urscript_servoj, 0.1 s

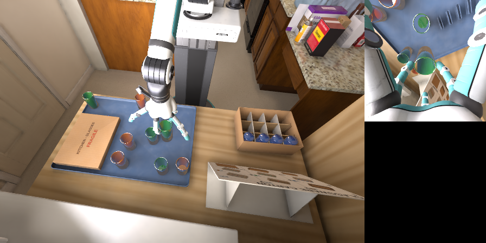R joints 6 41 93 -2 45 -102, 641 -69 1010, 1 -3 -100, -13 99 -3, 158, tips 0 -118 127, 111 -36 129, 20 29 153, -69 95 129, -33 -11 153. Torso joints 806. Base. Camera 986 47 1552, -56 -6 -83, -14 99 2
servoj([0.1099, 0.7142, 1.6204, -0.0374, 0.7882, -1.7842])
rq_move(0)
set_thumb([0.000, -0.118, 0.127])
set_index([0.111, -0.036, 0.129])
set_middle([0.020, 0.029, 0.153])
set_ring([-0.069, 0.095, 0.129])
set_little([-0.033, -0.011, 0.153])
set_torso([0.806])
set_base([0.000, 0.000, 0.0000])

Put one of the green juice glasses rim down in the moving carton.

servoj([0.1868, 0.7359, 1.5823, -0.1136, 0.7800, -1.6226])
set_index([0.111, -0.036, 0.130])
set_middle([0.017, 0.026, 0.152])
set_little([-0.029, -0.008, 0.152])
set_base([0.000, 0.000, 0.0002])
